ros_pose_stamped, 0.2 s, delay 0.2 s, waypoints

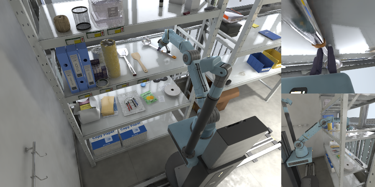R 791 34 1167, 40 21 -89, -45 90 1, 13. Base. Camera -438 670 2036, 64 -24 -72, -35 -94 0
pose: {position: {x: 0.7906, y: 0.0336, z: 1.1669}, orientation: {x: -0.222, y: 0.947, z: 0.056, w: 0.224}}
gripper: {position: 0.0131}
base: {forward: 0.0000, left: 0.0000, turn_left: 0.000}

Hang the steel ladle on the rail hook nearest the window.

pose: {position: {x: 0.7867, y: 0.0318, z: 1.1761}, orientation: {x: -0.221, y: 0.947, z: 0.056, w: 0.226}}
gripper: {position: 0.0000}
base: {forward: 0.0001, left: -0.0006, turn_left: 0.000}
